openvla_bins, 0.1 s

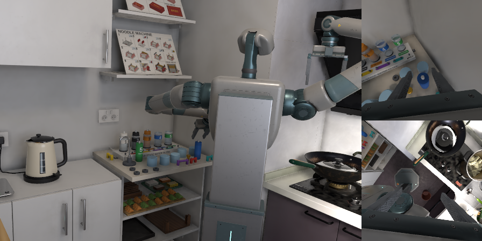R 643 -166 1471, -6 98 19, 93 13 -33, 128. L 115 104 2099, -27 58 77, 94 0 33, 65. Base. Camera 651, 6 -98 -19

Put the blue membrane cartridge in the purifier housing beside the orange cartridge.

128 128 128 128 128 128 255 128 134 130 128 128 128 129 128 128 128
